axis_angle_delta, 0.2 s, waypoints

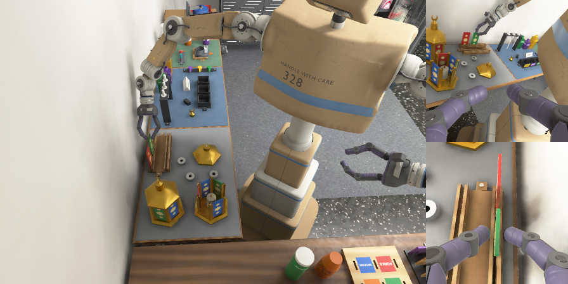R 339 -577 124, 51 35 -78, 57 -82 1, 14, tips 0 -15 146, 0 15 146. L 289 183 444, -10 -93 -36, -92 -5 39, 20, tips 0 18 146, 0 -18 146. Base. Camera 886 114 1074, -54 -35 -77, -53 85 0

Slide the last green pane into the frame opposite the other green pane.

right position: 0.0 0.0 -0.1; gripper: 0.5; thumb: 0.0 0.5 0.0; index: 0.0 -0.4 0.0
left position: 0.0 0.0 0.0; rotation: -0.97 0.07 -0.21 0.1; gripper: 1.9; thumb: 0.0 0.1 0.0; index: 0.0 -0.1 0.0
